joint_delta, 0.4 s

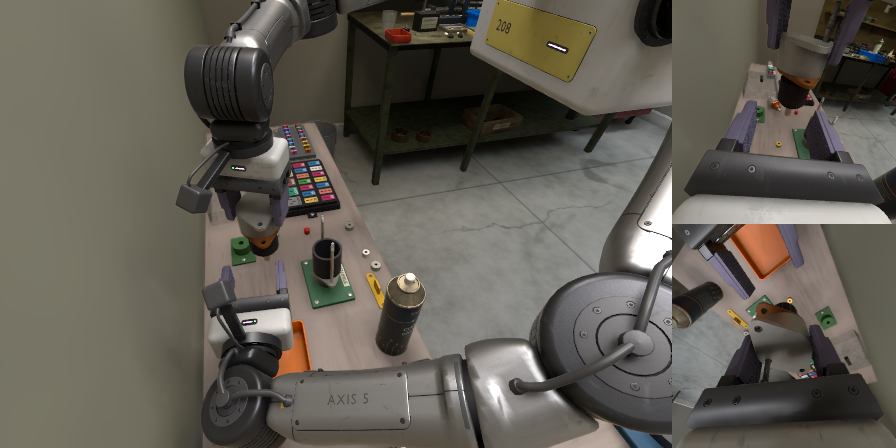R joints 80 -2 -90 68 80 -87 5, 547 102 285, -1 0 -100, 91 -42 -1, 59. L joints 53 34 -76 54 -15 77 -115, 567 166 213, -12 -99 0, -99 12 0, 62. Torso joints 523. Base. Camera 542 468 591, -21 -69 -69, -96 27 3

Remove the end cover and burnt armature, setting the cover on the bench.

R497478501445495508468491 L501500500499500500500500 B500500500
